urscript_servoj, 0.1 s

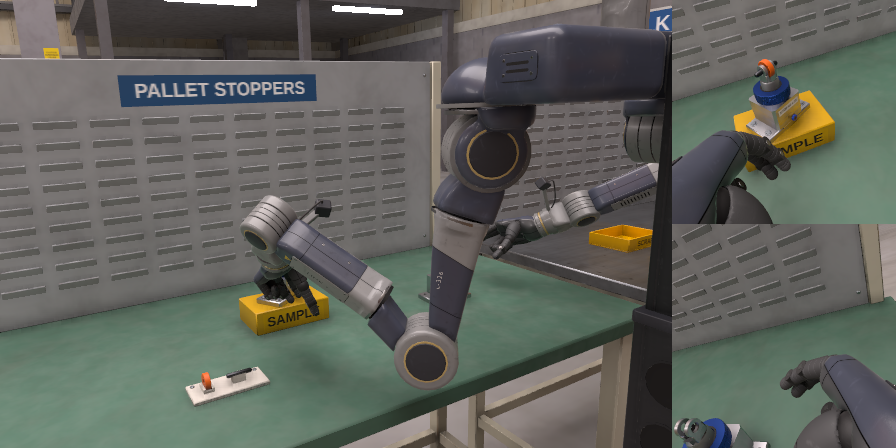R joints 81 78 -124 106 9 4 125, 463 -176 103, 13 83 -55, 99 -16 -1, 88, tips 15 -5 125, 24 98 125, 7 99 126, -10 40 66, -22 39 59. L joints 57 19 -8 106 48 -106 -19, 395 348 105, 0 -42 -91, -100 0 0, 72, tips 15 -3 124, 24 -90 126, 6 -91 125, -10 -40 66, -22 -39 59. Torso joints 630. Base. Camera -445 729 455, 86 -47 -22, -49 -87 -4
servoj([1.4057, 1.3655, -2.1696, 1.8529, 0.1516, 0.0636, 2.1844]) # right
rq_move(21) # right
set_thumb([0.015, -0.005, 0.125]) # right
set_index([0.024, 0.098, 0.125]) # right
set_middle([0.007, 0.099, 0.126]) # right
set_ring([-0.010, 0.040, 0.066]) # right
set_little([-0.022, 0.039, 0.059]) # right
servoj([0.9973, 0.3266, -0.1449, 1.8529, 0.8295, -1.8535, -0.3267]) # left
rq_move(63) # left
set_thumb([0.015, -0.003, 0.124]) # left
set_index([0.024, -0.090, 0.126]) # left
set_middle([0.006, -0.091, 0.125]) # left
set_ring([-0.010, -0.040, 0.066]) # left
set_little([-0.022, -0.039, 0.059]) # left
set_torso([0.630])
set_base([0.000, 0.000, 0.0000])

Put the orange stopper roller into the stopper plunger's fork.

servoj([1.3690, 1.2544, -2.1936, 1.6819, 0.1406, 0.2988, 2.1561]) # right
set_little([-0.021, 0.039, 0.059]) # right
servoj([1.0621, 0.3885, -0.1239, 1.7928, 0.7817, -1.8727, -0.4665]) # left
set_little([-0.021, -0.039, 0.059]) # left
set_base([0.000, 0.000, -0.0001])
